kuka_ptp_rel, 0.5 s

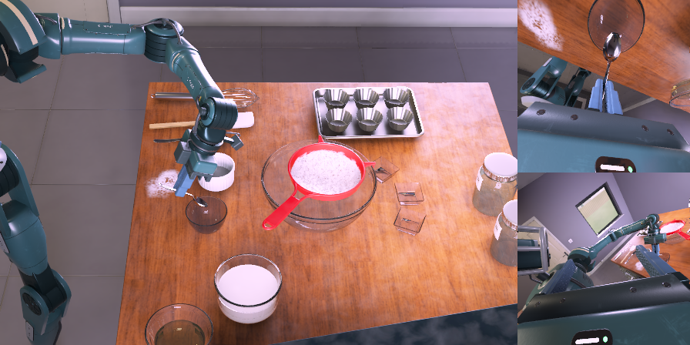R joints 62 24 -12 102 -56 84 -4, 382 -77 491, -26 96 -7, 91 22 -35, 110. L joints 72 58 -71 82 -74 95 85, 467 304 135, -21 -38 -90, 87 -49 1, 6. Torso joints 494. Camera 1490 -530 1442, -50 52 -69, 72 70 1

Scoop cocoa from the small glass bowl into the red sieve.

L: PTP_REL {A1 -1.48, A2 -0.28, A3 -0.26, A4 -0.82, A5 0.04, A6 -1.14, A7 -1.13}
L: GRIP(0.0)
